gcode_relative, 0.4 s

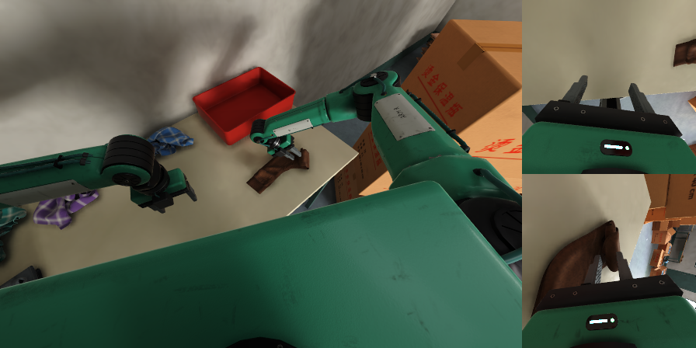R 529 -277 43, -24 -71 -66, -21 -63 75, 28. L 350 168 209, -1 0 -100, 15 -99 0, 79. Base. Head -14 60. Camera 120 -16 684, 48 -12 -87, -25 -97 0

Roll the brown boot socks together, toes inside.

T1 G91 G1 X6.9 Y20.4 Z5.9 A2.4 B-1.0 C0.0 S28.0
